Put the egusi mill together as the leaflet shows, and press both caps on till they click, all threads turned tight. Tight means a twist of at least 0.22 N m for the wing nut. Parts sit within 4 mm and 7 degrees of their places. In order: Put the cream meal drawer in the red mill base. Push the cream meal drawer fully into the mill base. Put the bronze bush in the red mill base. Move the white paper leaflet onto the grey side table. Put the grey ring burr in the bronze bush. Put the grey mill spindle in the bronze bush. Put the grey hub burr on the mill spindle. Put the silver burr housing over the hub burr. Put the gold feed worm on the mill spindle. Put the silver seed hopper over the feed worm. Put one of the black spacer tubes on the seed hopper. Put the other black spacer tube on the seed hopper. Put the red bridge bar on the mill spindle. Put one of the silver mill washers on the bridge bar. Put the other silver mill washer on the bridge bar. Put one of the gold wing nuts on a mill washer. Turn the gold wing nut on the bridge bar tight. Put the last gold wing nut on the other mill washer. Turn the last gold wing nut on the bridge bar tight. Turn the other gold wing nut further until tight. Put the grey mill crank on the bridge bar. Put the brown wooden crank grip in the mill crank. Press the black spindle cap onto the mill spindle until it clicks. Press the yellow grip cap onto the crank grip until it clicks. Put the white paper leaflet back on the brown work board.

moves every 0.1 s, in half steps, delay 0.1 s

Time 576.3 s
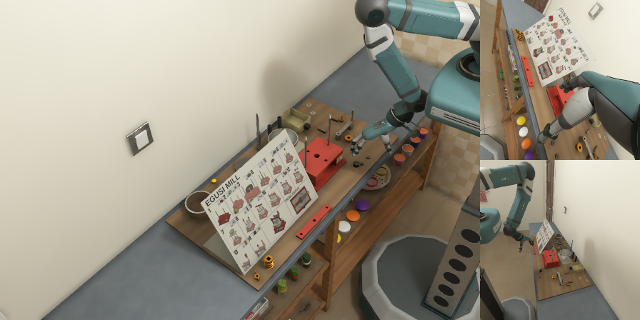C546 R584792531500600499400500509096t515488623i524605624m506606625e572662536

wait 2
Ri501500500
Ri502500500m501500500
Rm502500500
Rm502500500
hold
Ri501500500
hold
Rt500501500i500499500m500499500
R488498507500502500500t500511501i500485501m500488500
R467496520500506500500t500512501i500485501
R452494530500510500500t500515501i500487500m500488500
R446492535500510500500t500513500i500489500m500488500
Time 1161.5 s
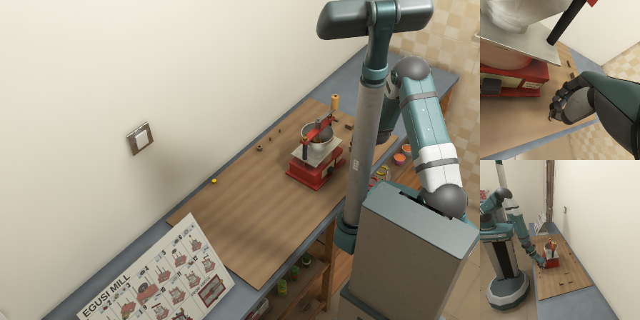C546 R583821567500600500488500599014t514532624i524560625m505562626e594689501

R500372498
R500370500
R500370500
R498372500
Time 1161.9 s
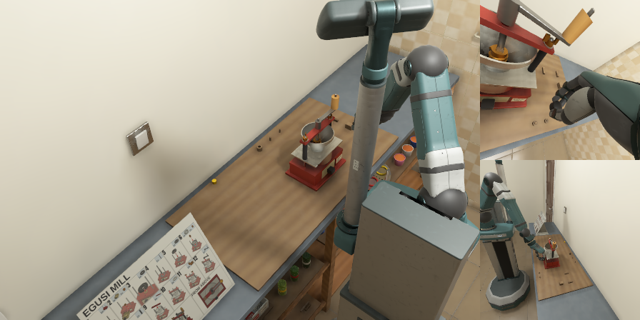C546 R583797566500600500488500599014t514532624i524560625m505562626e596673483

R482376499498496500500
R460384500500492500500
R426410501500484500500
R396440500500480500500
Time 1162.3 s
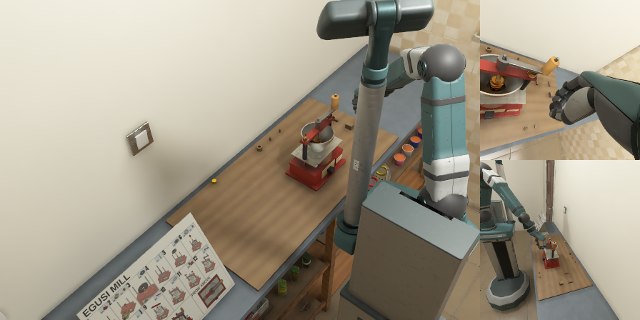C546 R577772566500600501484499599014t514532624i524560625m505562626e596665469

R378470501500476500500
R376492501500476500500
R390512497500480500500
R412526496500484502500
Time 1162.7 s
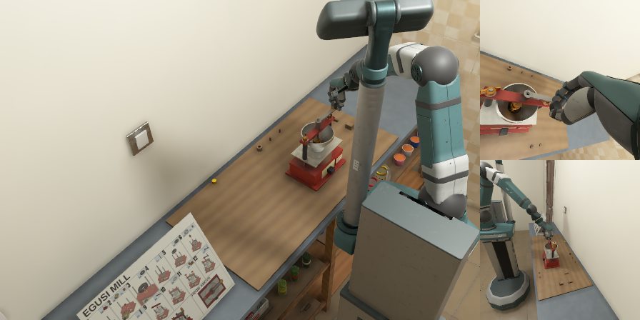C546 R551767566501600500466500594014t514532624i524560625m505562626e589666471

R444536498500490502500
R474540499
R492526498
R498510498
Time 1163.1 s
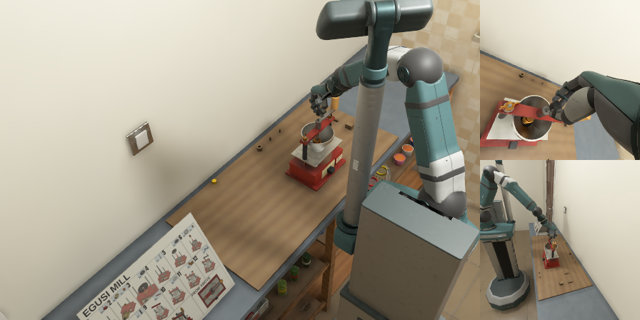C546 R543774566500600500462500592014t514532624i524560625m505562626e585669475

hold
hold
hold
hold
R500498500
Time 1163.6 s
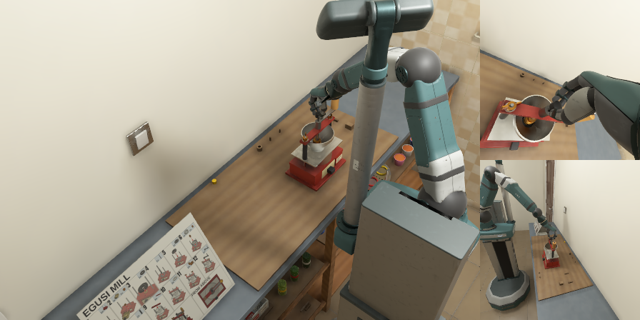C546 R543774566500600500462500592014t514532624i524560625m505562626e585669475

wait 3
R500500500500498500500
R498502500500496498500
R498502498500496498500
R498502498500496498500
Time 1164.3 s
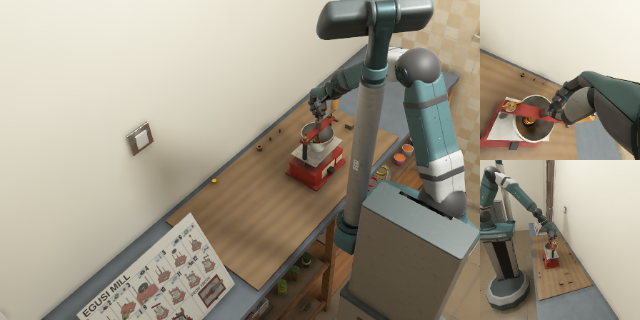C546 R543775566501600500460500592014t514532624i524560625m505562626e585669475

R498502500500496498500
R498506500500496496500
R498508500500496498500
R498510500500498498500
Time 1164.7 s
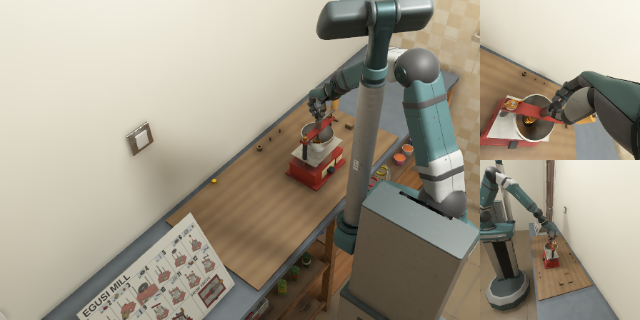C546 R543776566503600500457501590014t514532624i524560625m505562626e584670476

R500510498
R500510500
R500514500
R500500500
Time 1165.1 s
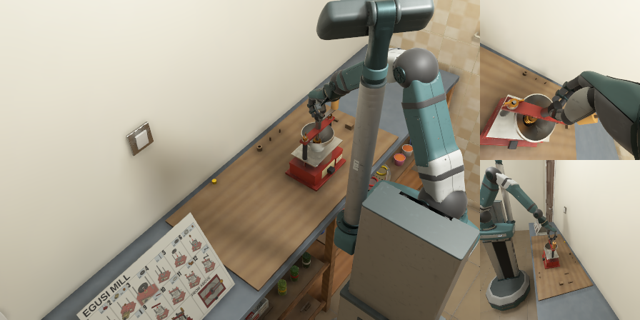C546 R542777566503600501457501590014t514532624i524560625m505562625e584670477

hold
hold
hold
hold
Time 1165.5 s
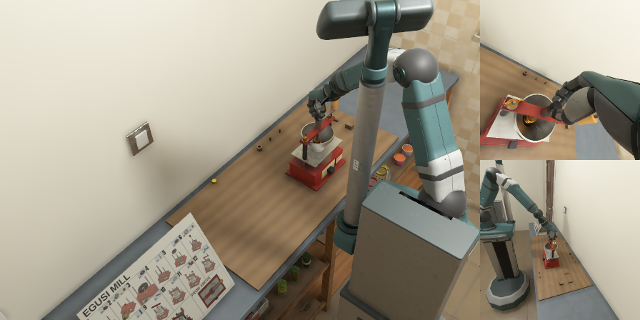C546 R543777566503600500457501590014t514532624i524560625m505562626e584670477

hold
R500496500
R502492498
R500492500
